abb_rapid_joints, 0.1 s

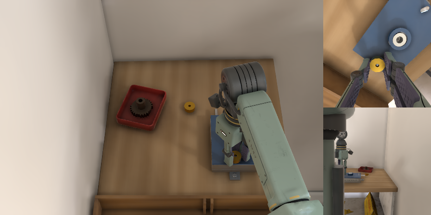R joints -49 106 68 118 66 101 -23, 600 -92 58, 0 0 -100, -78 -62 0, 25. Torso joints 555. Camera 691 514 992, 7 -62 -78, -100 -3 -6
MoveAbsJ [-49.1,105.5,68.2,118.5,65.8,100.7,-23.0], vmax, fine, tool0;
g_MoveTo 25.1;
Set_torso [555.3];

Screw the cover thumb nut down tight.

MoveAbsJ [-48.8,104.9,68.1,118.3,66.0,101.3,8.1], vmax, fine, tool0;
g_MoveTo 0.3;
